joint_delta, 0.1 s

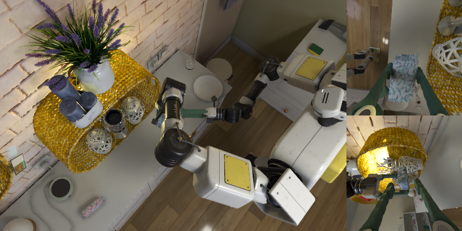R joints 77 7 -110 100 48 -45 -53, 537 187 1091, 74 66 -11, 1 -18 -98, 60. L joints 127 29 -120 89 -72 16 60, 588 283 1081, 0 4 -100, 100 4 0, 66. Torso joints 538. Camera 253 629 2285, 25 -30 -92, -71 -70 4

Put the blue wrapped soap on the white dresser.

R502482518459458510536500 L500501500500500500500480
